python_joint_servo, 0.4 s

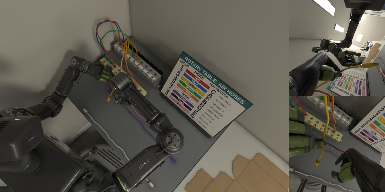R joints 88 22 -78 102 87 -101 98, 399 -13 184, -53 19 -83, 78 -26 -56, 12, tips 15 28 125, 15 66 126, 6 44 74, -10 40 66, -22 39 59. L joints 25 16 -3 100 110 -76 -84, 464 65 228, 34 -84 -42, 32 52 -79, 0, tips 16 -38 126, 16 -54 126, 6 -45 63, -10 -43 56, -22 -42 51. Torso joints 457. Base. Camera 178 -307 1034, 35 23 -91, 57 -82 1
right.servo_j([1.531, 0.376, -1.361, 1.775, 1.520, -1.762, 1.715])
right.gripper.move(0.012)
right.move_thumb(0.015, 0.028, 0.125)
right.move_index(0.015, 0.066, 0.126)
right.move_middle(0.006, 0.044, 0.074)
right.move_ring(-0.010, 0.040, 0.066)
right.move_little(-0.022, 0.039, 0.059)
left.servo_j([0.439, 0.286, -0.052, 1.743, 1.923, -1.325, -1.468])
left.gripper.move(0.000)
left.move_thumb(0.016, -0.038, 0.126)
left.move_index(0.016, -0.054, 0.126)
left.move_middle(0.006, -0.045, 0.063)
left.move_ring(-0.010, -0.043, 0.056)
left.move_little(-0.022, -0.042, 0.051)
torso.move(0.457)
base.move(0.000, 0.000, 0.000)

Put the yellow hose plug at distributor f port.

right.servo_j([1.465, 0.382, -1.326, 1.790, 1.518, -1.673, 1.861])
right.gripper.move(0.011)
right.move_thumb(0.015, 0.029, 0.125)
right.move_index(0.016, 0.065, 0.126)
left.gripper.move(0.001)
left.move_thumb(0.017, -0.063, 0.117)
left.move_index(0.021, -0.030, 0.117)
left.move_little(-0.021, -0.042, 0.051)
